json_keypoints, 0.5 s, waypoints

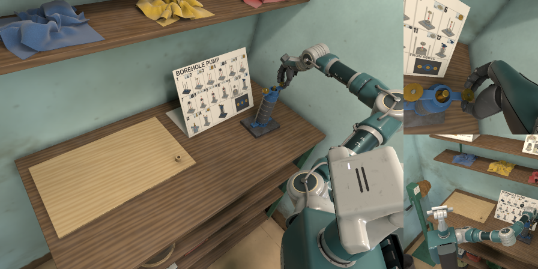R 90 -763 239, 0 0 -100, 32 -95 0, 24, tips 15 27 124, 24 65 125, 6 67 125, -10 41 60, -22 41 54. Base. Camera 340 259 886, 4 -69 -72, -98 -18 12
{"arm": {"points": [90.2, -763.0, 359.3, 82.8, -742.1, 239.3, 97.2, -784.2, 239.3], "thumb": [14.6, 26.7, 124.4], "index": [24.2, 65.2, 124.9], "middle": [5.9, 67.1, 124.5], "ring": [-9.5, 40.5, 59.7], "little": [-21.7, 40.5, 54.0]}, "base": [0.0, 0.0, 0.000]}

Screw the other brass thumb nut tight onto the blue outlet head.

{"arm": {"points": [91.5, -762.7, 358.8, 92.6, -750.6, 238.7, 89.9, -775.6, 238.8], "thumb": [16.7, 48.9, 117.2], "index": [22.9, 57.3, 122.2], "middle": [6.0, 57.7, 121.3], "ring": [-9.8, 40.8, 59.6], "little": [-20.5, 39.9, 55.3]}, "base": [0.0, -0.1, 0.000]}
